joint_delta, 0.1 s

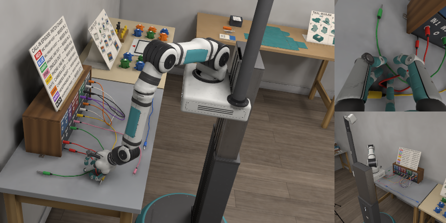R joints -52 71 99 83 -43 94, 510 300 33, 66 -25 -71, -54 -81 -22, 37, tips 0 -26 146, 25 -8 147, 16 21 147, -15 21 146, -26 -8 146. Torso joints 908. Camera 221 1493 1169, 0 -84 -55, -99 -8 13

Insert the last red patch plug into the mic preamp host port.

R498506498498499506482t500511500i490503500m493491500r506492500l510503500
